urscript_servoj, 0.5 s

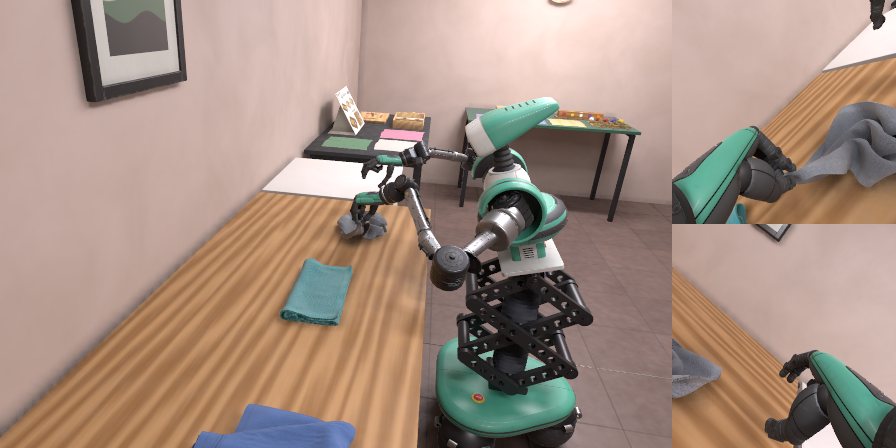R joints 61 79 -34 134 45 -51 49, 563 -209 946, 49 13 -86, 83 22 51, 60, tips 15 9 124, 24 84 125, 6 84 125, -10 40 66, -21 39 60. L joints 73 53 -46 129 43 -76 47, 560 119 907, 30 -8 -95, -91 26 -31, 0, tips 15 -35 125, 24 -48 125, 2 -47 124, -10 -43 56, -22 -42 51. Torso joints 121. Base. Camera 340 1655 1540, 18 -90 -39, -98 -21 3
servoj([1.0707, 1.3703, -0.5971, 2.3465, 0.7891, -0.8903, 0.8603]) # right
rq_move(96) # right
set_thumb([0.015, 0.009, 0.124]) # right
set_index([0.024, 0.084, 0.125]) # right
set_middle([0.006, 0.084, 0.125]) # right
set_ring([-0.010, 0.040, 0.066]) # right
set_little([-0.021, 0.039, 0.060]) # right
servoj([1.2713, 0.9258, -0.7983, 2.2534, 0.7432, -1.3344, 0.8133]) # left
rq_move(255) # left
set_thumb([0.015, -0.035, 0.125]) # left
set_index([0.024, -0.048, 0.125]) # left
set_middle([0.002, -0.047, 0.124]) # left
set_ring([-0.010, -0.043, 0.056]) # left
set_little([-0.022, -0.042, 0.051]) # left
set_torso([0.121])
set_base([0.000, 0.000, 0.0000])

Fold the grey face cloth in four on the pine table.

servoj([1.0694, 1.3693, -0.5984, 2.3458, 0.7868, -0.8901, 0.8605]) # right
set_middle([0.006, 0.085, 0.125]) # right
set_ring([-0.010, 0.040, 0.065]) # right
servoj([1.2794, 1.0326, -0.7244, 2.3117, 0.7541, -1.2827, 0.8490]) # left
set_thumb([0.018, -0.060, 0.115]) # left
set_index([0.021, -0.041, 0.121]) # left
set_middle([0.005, -0.039, 0.120]) # left
set_ring([-0.010, -0.044, 0.055]) # left
